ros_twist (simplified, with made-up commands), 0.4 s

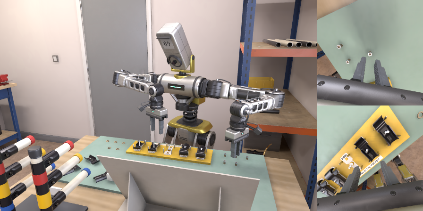R 381 63 119, 0 0 -100, -17 -98 0, 50. L 301 443 69, 0 0 -100, 97 -24 0, 22. Base. Camera 1233 743 582, -75 -59 -29, -61 79 -2

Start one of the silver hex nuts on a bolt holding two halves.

right_twist: {linear: {x: 0.000, y: 0.000, z: 0.000}, angular: {x: 0.00, y: 0.00, z: 0.00}}
right_gripper: {position: 0.050}
left_twist: {linear: {x: -0.001, y: 0.010, z: -0.031}, angular: {x: 0.00, y: 0.00, z: 0.12}}
left_gripper: {position: 0.022}
cmd_vel: {linear: {x: 0.000, y: 0.000}, angular: {z: 0.000}}
